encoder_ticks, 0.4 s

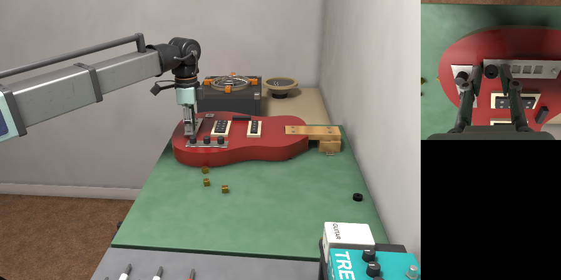R joints 37 93 156 157 0 -94 -131, 662 -469 79, 0 0 -100, 100 6 0, 30. Torso joints 621. Base. Camera -322 -708 526, 88 16 -44, 16 -99 -5
2474,3111,156,157,2047,984,557,30,621,0,0,2048

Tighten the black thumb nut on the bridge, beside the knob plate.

2474,3111,156,157,2046,985,149,30,621,0,0,2048
